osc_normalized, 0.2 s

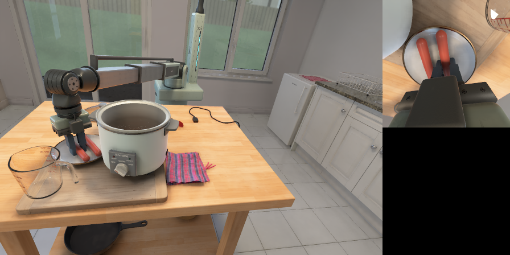R 937 -500 931, 4 4 -100, 54 -84 -1, 20. Camera 1542 -333 1343, -83 29 -48, 27 96 11

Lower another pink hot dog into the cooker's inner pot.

[0.000, 0.000, 0.000, -0.002, 0.014, 0.000, 0.63]
